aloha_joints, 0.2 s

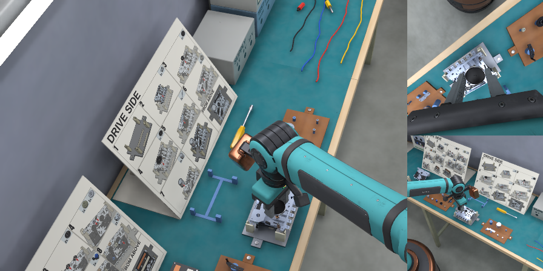R joints 14 -5 114 0 71 -10, 570 -129 876, 0 0 -100, 7 100 0, 40. Camera 178 419 2014, 45 -42 -79, -77 -63 -10
[0.247, -0.093, 1.993, -0.003, 1.239, -0.177, 0.37]

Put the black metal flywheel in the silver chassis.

[0.248, -0.088, 2.017, -0.003, 1.211, -0.178, 0.32]
